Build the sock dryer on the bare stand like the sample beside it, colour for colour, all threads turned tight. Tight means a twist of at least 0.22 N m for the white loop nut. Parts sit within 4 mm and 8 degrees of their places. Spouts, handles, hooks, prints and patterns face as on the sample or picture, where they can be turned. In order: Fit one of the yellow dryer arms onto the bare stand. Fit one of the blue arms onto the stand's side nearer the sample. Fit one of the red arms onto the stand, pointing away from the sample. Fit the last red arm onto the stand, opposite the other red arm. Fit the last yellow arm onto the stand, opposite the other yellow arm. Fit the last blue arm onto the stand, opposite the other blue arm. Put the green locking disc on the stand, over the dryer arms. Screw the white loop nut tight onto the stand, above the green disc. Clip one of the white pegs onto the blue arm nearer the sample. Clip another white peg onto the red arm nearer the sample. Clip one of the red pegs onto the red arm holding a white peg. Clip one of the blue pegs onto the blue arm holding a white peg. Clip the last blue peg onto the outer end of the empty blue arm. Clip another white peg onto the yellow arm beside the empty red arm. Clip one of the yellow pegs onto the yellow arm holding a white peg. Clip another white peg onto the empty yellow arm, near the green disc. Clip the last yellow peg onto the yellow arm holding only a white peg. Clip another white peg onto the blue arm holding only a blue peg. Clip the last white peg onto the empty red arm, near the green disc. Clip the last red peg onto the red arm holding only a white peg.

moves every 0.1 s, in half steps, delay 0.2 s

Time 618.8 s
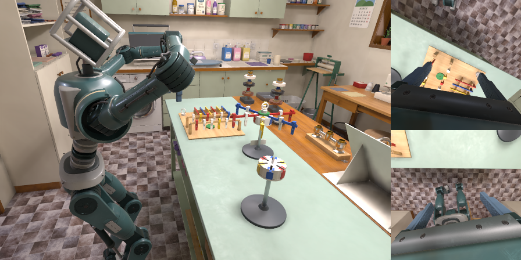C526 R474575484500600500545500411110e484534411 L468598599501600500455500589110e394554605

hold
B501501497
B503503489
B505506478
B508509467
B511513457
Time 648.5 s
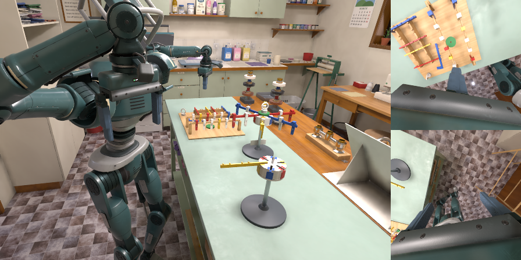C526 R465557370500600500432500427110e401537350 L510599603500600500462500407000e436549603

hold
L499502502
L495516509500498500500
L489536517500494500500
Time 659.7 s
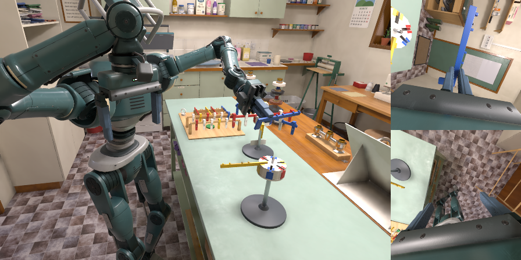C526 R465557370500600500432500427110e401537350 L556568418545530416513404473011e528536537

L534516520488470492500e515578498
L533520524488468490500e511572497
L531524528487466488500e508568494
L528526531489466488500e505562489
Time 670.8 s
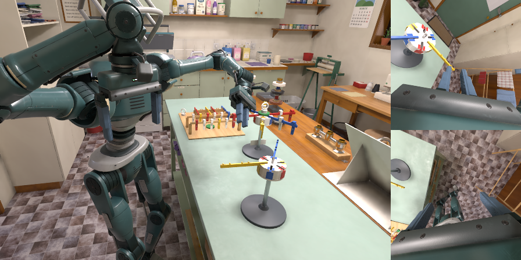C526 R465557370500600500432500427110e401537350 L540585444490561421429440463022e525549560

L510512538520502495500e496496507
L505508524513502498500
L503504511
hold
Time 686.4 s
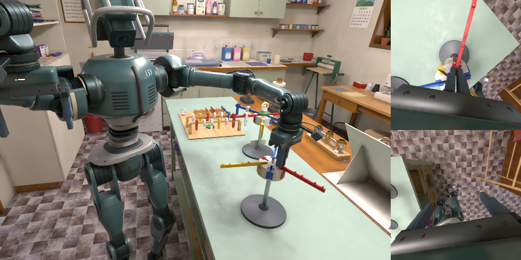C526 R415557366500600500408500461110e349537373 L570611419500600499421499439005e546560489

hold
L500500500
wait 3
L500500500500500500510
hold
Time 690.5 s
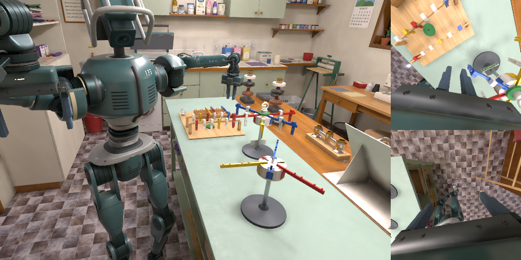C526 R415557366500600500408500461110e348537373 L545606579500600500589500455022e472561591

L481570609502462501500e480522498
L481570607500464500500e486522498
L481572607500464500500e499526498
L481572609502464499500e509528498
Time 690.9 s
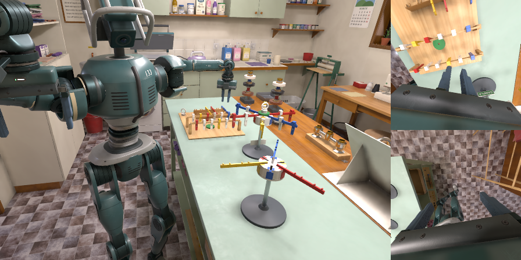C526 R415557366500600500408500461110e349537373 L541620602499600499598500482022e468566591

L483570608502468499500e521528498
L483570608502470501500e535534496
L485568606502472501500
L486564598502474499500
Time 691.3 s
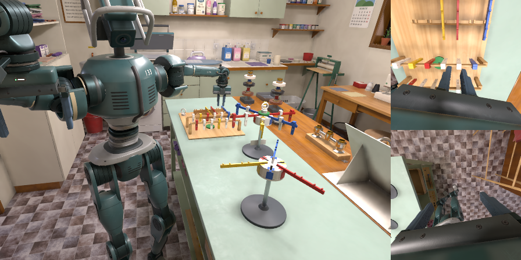C526 R415557366500600500408500461110e348537373 L536635625499600499600501507022e472572590

L490548576502480499500
L496530551501488498500
L501514523
hold
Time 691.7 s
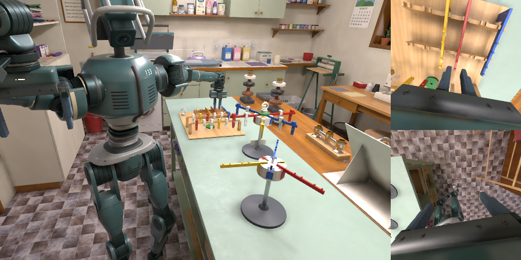C526 R415557366500600500408500461110e348537373 L533646642500600499598501522022e484577589

L502500501502500501500
hold
L502500501 B499500500
B492504500
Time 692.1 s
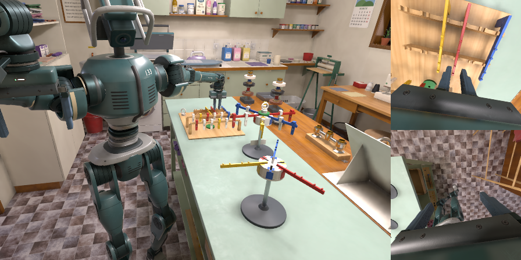C526 R415557366500600500408500461110e348537373 L534647642500600499598500522022e485577588

B479511501
B464518501
B455523501
B454523501
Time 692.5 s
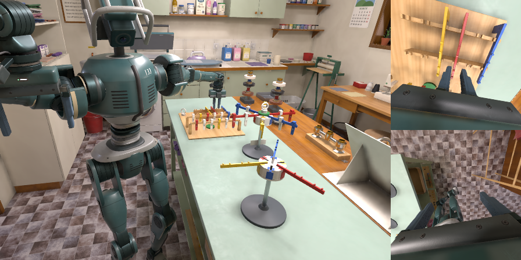C526 R413558373500600500408500461110e346537381 L531646651500600500598500522022e482577597

B460520502
B470515501
B485508501
hold
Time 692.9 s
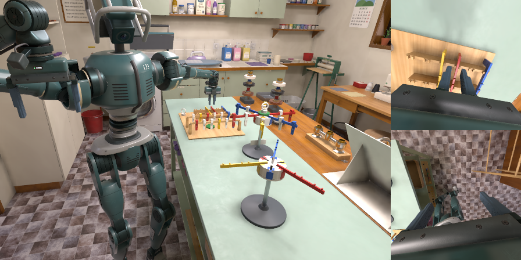C526 R408557393500600500408500461110e341537400 L525647670500600499597500523022e477577615

hold
hold
hold
hold
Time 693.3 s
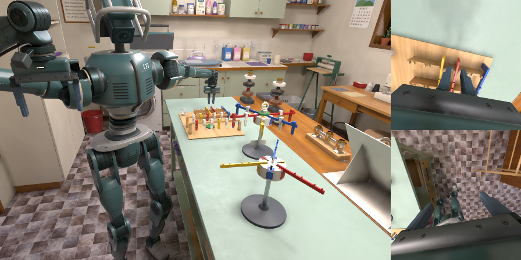C526 R408557393500600500408500461110e341537400 L525646670500600499597500523022e476577616

hold
hold
hold
hold
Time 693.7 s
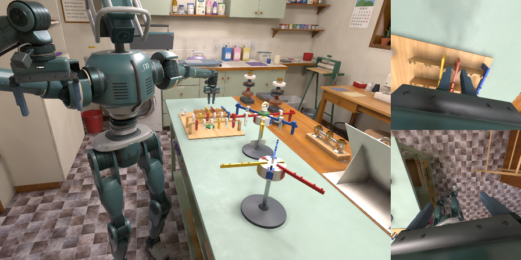C526 R408557393500600500408500461110e341537400 L525647671500600499597500523022e476577616

L505518504
L508536507
L509538505
L503528503
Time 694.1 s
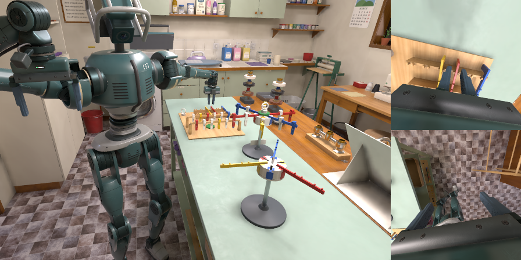C526 R408557393500600500408500461110e341537400 L526651671500600499597500523022e480579615

L500514500
hold
hold
L499500502500500500478
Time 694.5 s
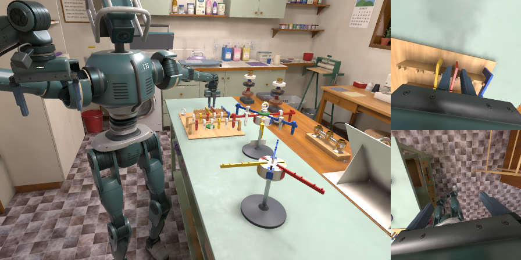C526 R408557393500600500408500461110e341537400 L526654672500600499597501523022e483581614

hold
hold
hold
hold
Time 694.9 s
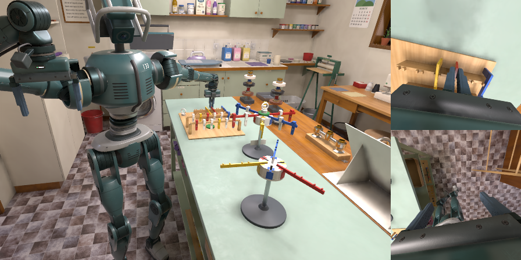C526 R408557393500600500408500461110e341537400 L526654672500600499597501523005e483581614

hold
L500478500
L501454498
L499430496
L499416489500502500500
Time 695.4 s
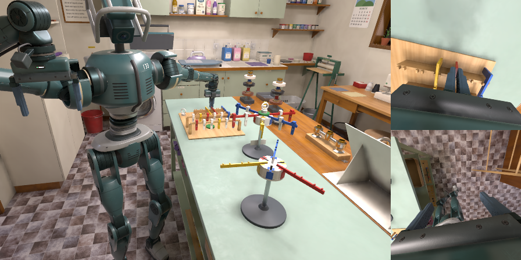C526 R408557393500600500408500461110e341537400 L526650672500600499597501523005e481578615

L504422466500508500500
L510438438500514500500e440472512
L516450409500522500500e441482508
L520452389498528499500e445484503
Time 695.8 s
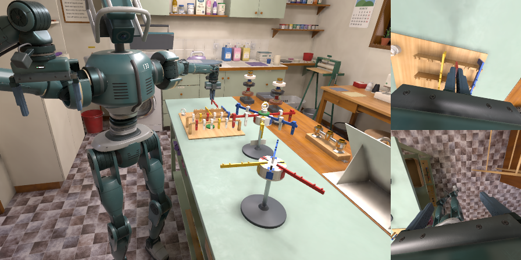C526 R408557393500600500408500461110e341537400 L527634665500600500598500518005e470570618

L521452379498532499500e460484501
L522454375498534501500
L524454376498536501500
L524454376498538501500
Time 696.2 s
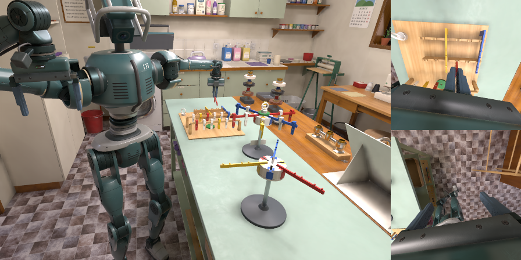C526 R408557393500600500408500461110e341536400 L531624644500600501600500499005e460566619

L522452375498538499500e512488501
L522454375498540499500e520492502
L524454376498542499500e533494501
L524452376498544501500e548488501
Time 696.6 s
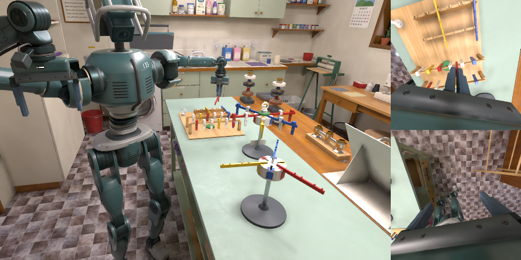C526 R408557393500600500408500461110e341536400 L535614619500600501596500472005e462562619

L523452378498544501500e559486499
L522454377498544501500
Re500498500 L522452377498544499500e574468490
L521456379498544499500e580464484
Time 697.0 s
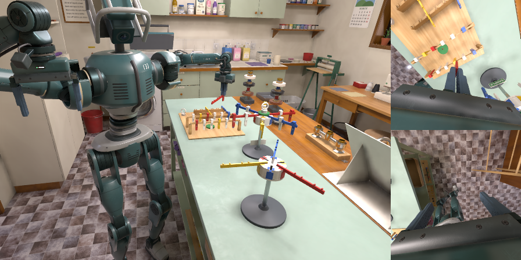C526 R408557393500600500408500461110e341536400 L540604593500600501582500443005e473559619

L520460375498546499500e588464476
L521466373498548499500
L519482370500550500500
L520494368500550500500
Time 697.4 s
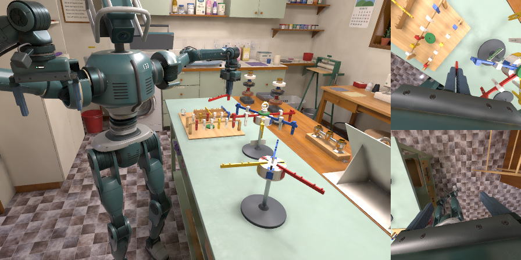C526 R408557393500600500408500461110e341536400 L545594563500600500556500417005e492553614

L520500366498550501500
L520500366498550501500
L519500366498550499500
L517500365498550499500
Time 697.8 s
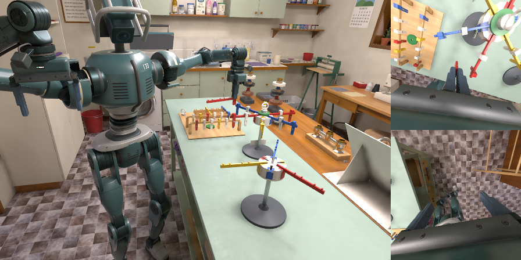C526 R408557393500600500408500461110e341537400 L548594539500600500526500404005e516556599

L517500365498548499500e586522386
L516500367499548498500e572514382
L516500369499546498500
L516502367499546498500
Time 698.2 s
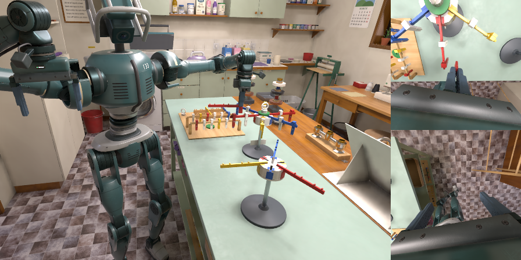C526 R408557393500600500408500461110e341536400 L552593510499600500491500400005e534561575

L516504367500544500500e534496377
L516506367501542498500e523484378
L517504370499540498500
L519504372499540498500
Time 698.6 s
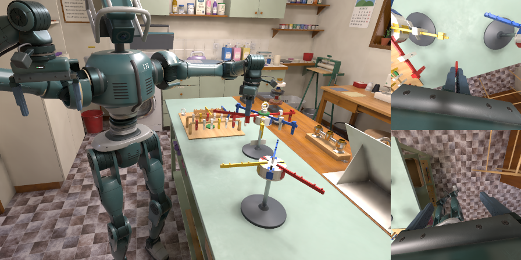C526 R408557393500600500408500461110e341537400 L555594479499600500455500411005e541561548

L519504370499538498500
L519504372499536498500
L519504378499532498500
L517504386499528498500
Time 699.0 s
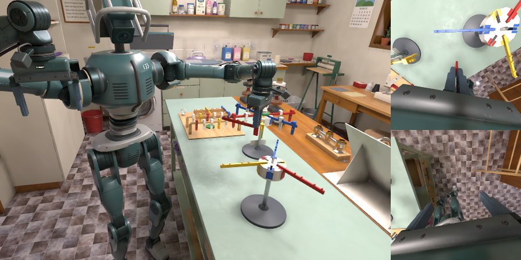C526 R408557393500600500408500461110e341537400 L558595455500600500435500424005e538558521

L514504410499520498500
L512504439499512498500
L510504467499506498500
hold
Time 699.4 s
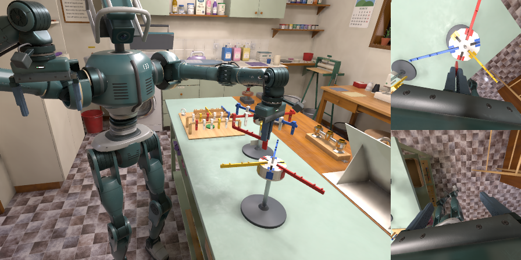C526 R408557393500600500408500461110e341537400 L561596433500600501422500438005e528555498

hold
hold
hold
hold
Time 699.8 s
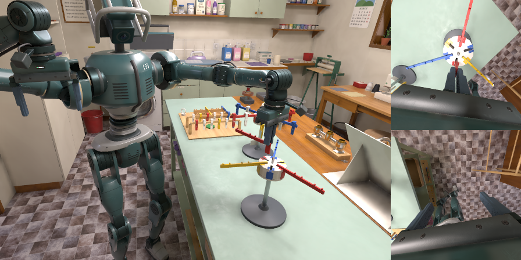C526 R408557393500600500408500461110e341537400 L562596431501600500421501439005e526554496

L502508499505500506500
L503516497510500509500
L499514496510500509500e424486419
L496506499e440486443
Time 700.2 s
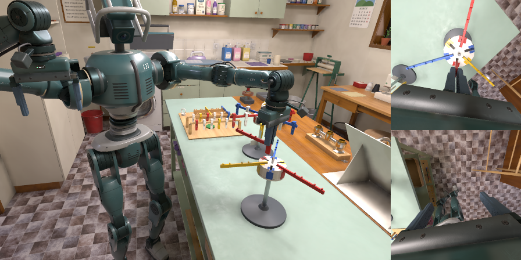C526 R408557393500600500408500461110e341537400 L562598431497600503421500439005e521553490

Le474494476
hold
hold
L501514498498502499500e540516533
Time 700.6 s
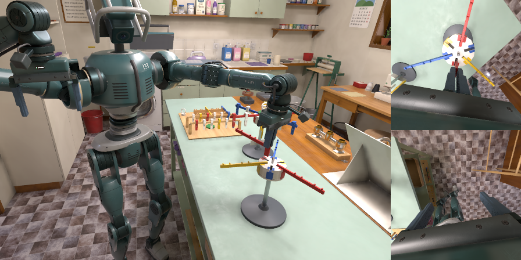C526 R408557393500600500408500461110e341537400 L561599431495600506421500439005e513552483

L501526498497502497500e561528555
L501534502495500496500e556526552
L500530500
L500532500495500496500
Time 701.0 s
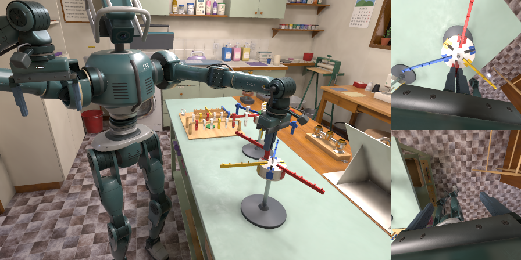C526 R408557393500600500408500461110e341536400 L562604430498600503420500440005e522556491

L501532498495500496500
L502528501
L501524498
L501518498
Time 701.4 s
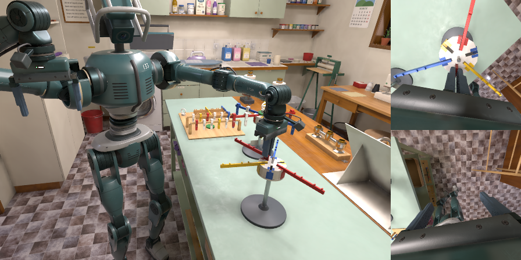C526 R408557393500600500408500461110e341537400 L562609431499600501420500439005e526560495

L501516498
hold
hold
L502504499498500499510
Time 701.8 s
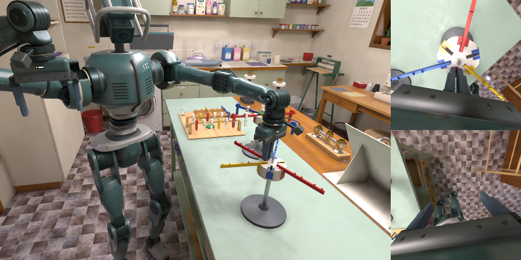C526 R408557393500600500408500461110e341537400 L562612430499600501420500439005e526561495

hold
L502504499500500500500
hold
hold
